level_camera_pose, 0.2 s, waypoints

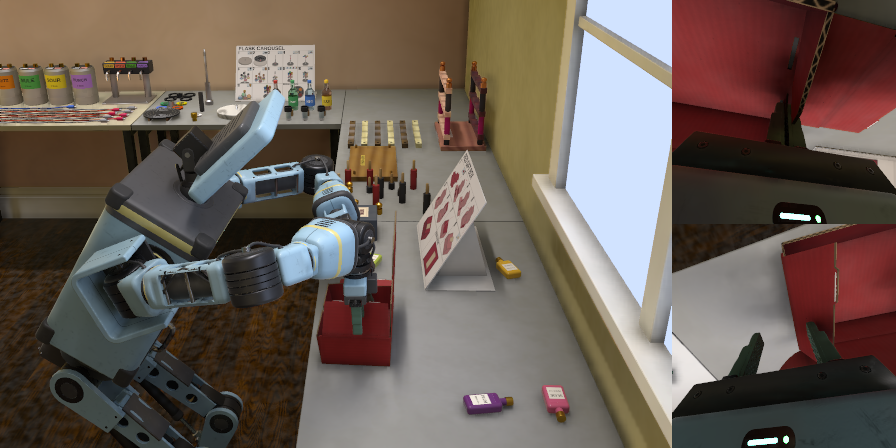R 32 876 1389, 4 100 0, 9 0 100, 61. L 67 975 1653, 35 94 -5, 13 0 99, 2. Base. Camera 1010, -1 42 91, 100 2 0
R508719597504600500509500600061 L517744663535594495513500599002 B500500500

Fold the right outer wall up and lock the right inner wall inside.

R508724600519598498509501600070 L517745663533594495514500599000
